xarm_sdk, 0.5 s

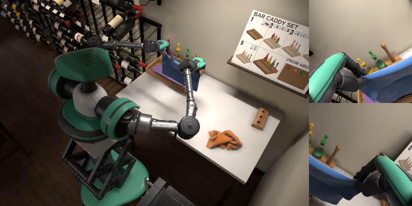R 634 -253 278, 34 1 -94, 94 -1 34, 0, tips 15 35 125, 25 49 125, 6 51 126, -10 43 56, -22 41 51. L 638 -20 284, 35 0 -94, -94 0 -35, 0, tips 16 -37 125, 25 -51 126, 6 -52 126, -10 -43 56, -22 -42 51. Base. Camera -306 -697 1169, 49 41 -77, 63 -78 -1
right.set_servo_cartesian([633.7, -252.7, 278.2, 159.9, -0.9, 89.7])
right.set_gripper_position(0)
right.move_thumb(15.1, 35.1, 124.8)
right.move_index(24.8, 49.4, 125.5)
right.move_middle(6.5, 50.9, 125.6)
right.move_ring(-10.0, 43.4, 55.9)
right.move_little(-21.8, 41.5, 51.1)
left.set_servo_cartesian([638.0, -19.6, 283.7, -159.5, 0.1, -90.0])
left.set_gripper_position(0)
left.move_thumb(15.5, -36.9, 125.3)
left.move_index(24.8, -51.0, 126.0)
left.move_middle(5.6, -52.5, 126.1)
left.move_ring(-10.5, -42.9, 55.9)
left.move_little(-22.0, -41.8, 51.3)
base.move(0.0, 0.0, 0.0)

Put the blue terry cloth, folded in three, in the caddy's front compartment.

right.set_servo_cartesian([653.5, -183.8, 277.0, 158.8, -0.5, 89.6])
right.move_thumb(21.0, 77.4, 102.7)
right.move_index(17.0, 29.9, 115.3)
right.move_middle(3.8, 30.8, 112.5)
right.move_ring(-10.4, 42.9, 55.8)
right.move_little(-21.4, 41.5, 51.1)
left.set_servo_cartesian([658.3, 48.7, 283.0, -158.8, 0.4, -90.0])
left.move_thumb(20.6, -81.1, 100.5)
left.move_index(16.9, -28.9, 114.6)
left.move_middle(4.5, -31.2, 112.9)
left.move_ring(-10.7, -43.3, 55.7)
left.move_little(-21.5, -41.5, 51.6)
